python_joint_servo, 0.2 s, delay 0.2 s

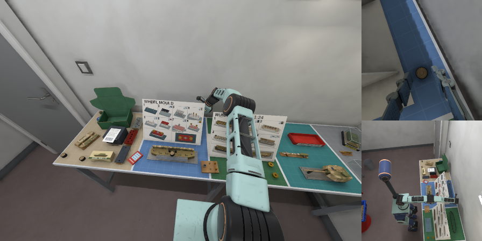R joints 8 75 15 47 14 58 -93, 719 93 44, 6 44 -90, 99 -15 -1, 45. Torso joints 408. Base. Head 6 46. Camera 0 143 746, 69 7 -72, 10 -100 0
arm.servo_j([0.145, 1.309, 0.258, 0.818, 0.244, 1.008, -1.629])
arm.gripper.move(0.045)
torso.move(0.408)
base.move(0.000, 0.000, 0.000)
head.move(0.099, 0.800)

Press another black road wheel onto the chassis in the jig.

arm.servo_j([0.143, 1.346, 0.259, 0.798, 0.243, 0.993, -1.639])
